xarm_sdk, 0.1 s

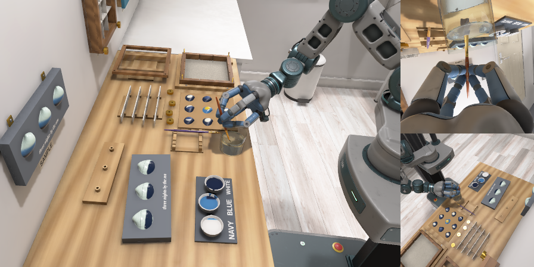R 504 -112 121, 73 61 -30, -16 58 80, 13, tips 0 -15 157, 15 0 157, 0 17 157, -15 0 157. Base. Camera 563 620 670, 1 -77 -64, -99 -7 8
arm.set_servo_cartesian([503.8, -112.1, 121.2, 110.6, 31.4, 141.1])
arm.set_gripper_position(67)
arm.move_thumb(0.0, -15.1, 156.8)
arm.move_index(15.2, 0.0, 157.4)
arm.move_middle(0.0, 16.5, 156.5)
arm.move_ring(-14.7, 0.0, 157.1)
base.move(0.0, 0.0, 0.0)

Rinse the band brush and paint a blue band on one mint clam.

arm.set_servo_cartesian([492.9, -130.1, 121.2, 110.5, 31.4, 141.0])
arm.set_gripper_position(0)
arm.move_thumb(0.0, -8.3, 153.1)
arm.move_index(2.2, -4.0, 150.5)
arm.move_middle(2.0, 8.7, 152.6)
arm.move_ring(-4.4, -4.0, 152.1)
